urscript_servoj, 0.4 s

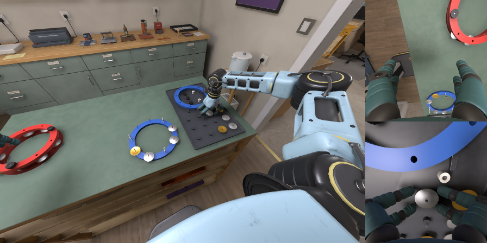R joints 102 66 -116 91 -86 74 -61, 488 -382 0, 0 0 -100, -8 -100 0, 35, tips 19 -26 110, 19 25 110, -19 26 110, -19 -25 110. L joints 125 70 -107 104 -75 102 22, 437 342 199, 0 0 -100, 98 -21 0, 112, tips 19 66 131, 19 -66 131, -19 -66 131, -19 66 131. Torso joints 679. Base. Head -26 49. Camera 123 -35 496, 59 -29 -76, -44 -90 0
servoj([1.7738, 1.1475, -2.0314, 1.5958, -1.4932, 1.2918, -1.0678]) # right
rq_move(175) # right
set_thumb([0.019, -0.026, 0.110]) # right
set_index([0.019, 0.025, 0.110]) # right
set_middle([-0.019, 0.026, 0.110]) # right
set_ring([-0.019, -0.025, 0.110]) # right
servoj([2.1756, 1.2202, -1.8704, 1.8145, -1.3101, 1.7832, 0.3754]) # left
rq_move(0) # left
set_thumb([0.019, 0.066, 0.131]) # left
set_index([0.019, -0.066, 0.131]) # left
set_middle([-0.019, -0.066, 0.131]) # left
set_ring([-0.019, 0.066, 0.131]) # left
set_torso([0.679])
set_base([0.000, 0.000, 0.0000])
set_head([-0.4598, 0.8561])

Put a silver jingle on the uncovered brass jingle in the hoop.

servoj([1.7732, 1.1486, -2.0322, 1.5968, -1.4948, 1.2887, -1.0673]) # right
rq_move(191) # right
set_thumb([0.019, -0.022, 0.109]) # right
set_index([0.019, 0.022, 0.109]) # right
set_middle([-0.019, 0.022, 0.109]) # right
set_ring([-0.019, -0.021, 0.110]) # right
